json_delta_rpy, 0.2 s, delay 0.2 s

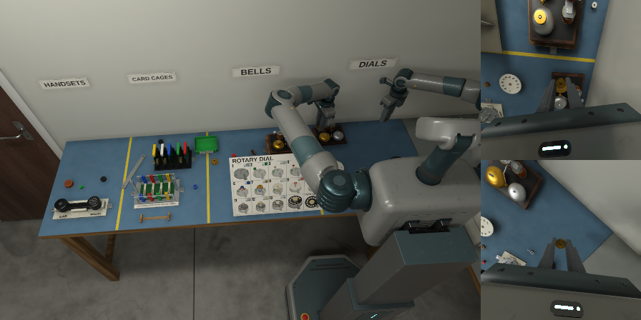R 676 -218 166, 0 0 -100, 50 -86 0, 25. L 681 104 127, 0 0 -100, 97 25 0, 25. Base. Camera -423 542 1421, 58 -1 -81, -5 -100 -2

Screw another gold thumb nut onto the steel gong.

{"right": {"grip": 0.00}, "left": {"position": {"x": 0.6, "y": -9.2, "z": -13.1}, "rotation": {"roll": 0.0, "pitch": 0.4, "yaw": 3.8}, "grip": 0.00}}
